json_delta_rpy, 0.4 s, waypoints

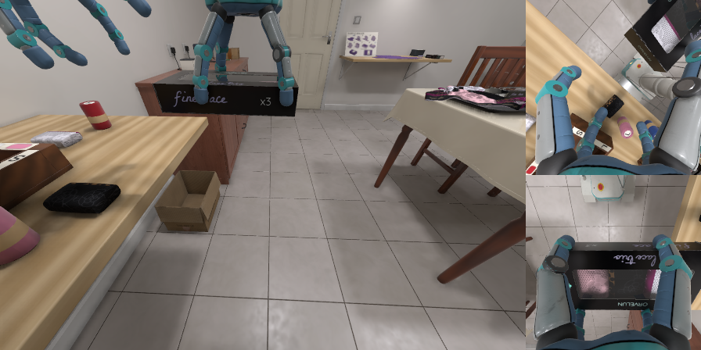R 438 35 159, 2 1 -100, 71 70 2, 126, tips 0 -71 123, 72 0 122, 0 72 122, -72 0 122. L 436 243 200, 3 -26 -96, -2 -97 26, 106, tips 0 98 105, 63 0 123, 0 -21 123, -63 0 123. Base. Camera 163 3 214, 78 3 -62, 4 -100 0

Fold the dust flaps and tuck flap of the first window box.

{"right": {"position": {"x": 0.2, "y": 0.0, "z": 0.2}, "rotation": {"roll": 0.0, "pitch": 0.1, "yaw": 0.0}, "grip": 0.91, "thumb": {"thumb_x": 0.0, "thumb_y": 20.2, "thumb_z": 4.7}, "index": {"index_x": -21.0, "index_y": -4.0, "index_z": 5.0}, "middle": {"middle_x": -1.0, "middle_y": -24.4, "middle_z": 5.9}, "ring": {"ring_x": 23.0, "ring_y": -6.0, "ring_z": 5.0}}, "left": {"position": {"x": 0.3, "y": 0.0, "z": -0.1}, "thumb": {"thumb_x": 0.0, "thumb_y": 0.1, "thumb_z": -0.1}, "index": {"index_x": -0.1, "index_y": 0.0, "index_z": 0.1}, "middle": {"middle_x": 0.0, "middle_y": 0.1, "middle_z": -0.1}, "ring": {"ring_x": -0.1, "ring_y": 0.0, "ring_z": -0.1}}, "base": {"forward": -99.3, "left": 0.0, "turn_left": 0.0}}
